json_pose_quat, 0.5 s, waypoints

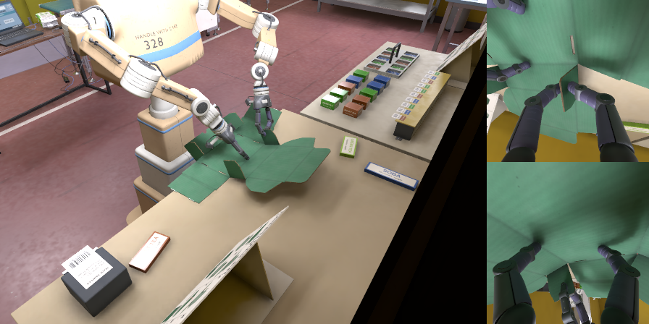R 435 11 17, 24 48 -84, -90 45 1, 93, tips 0 -52 146, 0 57 146. L 483 108 65, 36 -29 -89, 10 96 -27, 0, tips 0 7 144, 0 -7 146. Base. Camera 1100 -811 831, -48 60 -64, 79 62 -1
{"right": {"position": [0.435, 0.011, 0.017], "rotation": [0.237, -0.505, 0.816, 0.150], "gripper": 0.093, "thumb": [0.000, -0.052, 0.146], "index": [0.000, 0.057, 0.146]}, "left": {"position": [0.483, 0.108, 0.065], "rotation": [0.189, 0.025, 0.971, -0.144], "gripper": 0.000, "thumb": [0.000, 0.007, 0.144], "index": [0.000, -0.007, 0.146]}, "base": [0.000, 0.000, 0.000]}

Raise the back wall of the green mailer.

{"right": {"position": [0.435, 0.009, 0.010], "rotation": [0.234, -0.502, 0.820, 0.146], "gripper": 0.073, "thumb": [0.000, -0.045, 0.146], "index": [0.000, 0.042, 0.147]}, "left": {"position": [0.443, 0.106, 0.034], "rotation": [0.102, 0.030, 0.983, -0.151], "gripper": 0.001, "thumb": [0.000, -0.011, 0.134], "index": [0.000, 0.025, 0.125]}}
